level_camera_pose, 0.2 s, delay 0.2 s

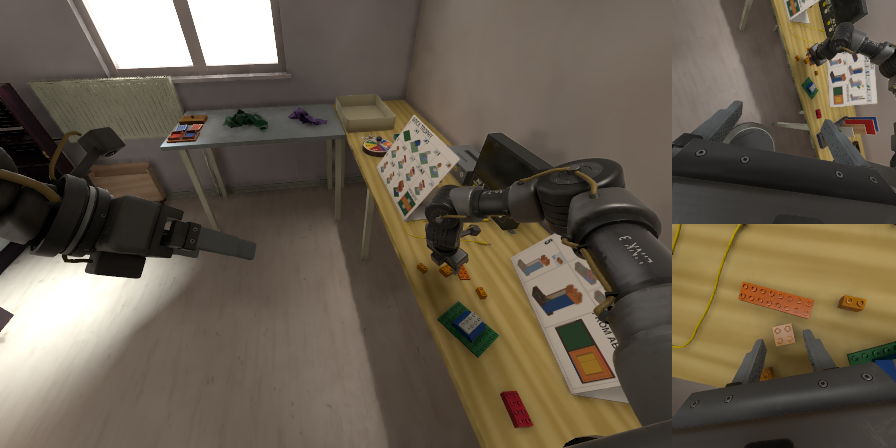R 351 644 521, 37 90 22, 51 0 -86, 52. L -156 250 226, 54 74 40, 84 -41 -37, 110. Base. Camera 699, 0 67 74, 100 0 0
R588661380537590522551500414052 L461562306554574540584459463110 B500500500

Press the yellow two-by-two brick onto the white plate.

R589667382537590523552500415052
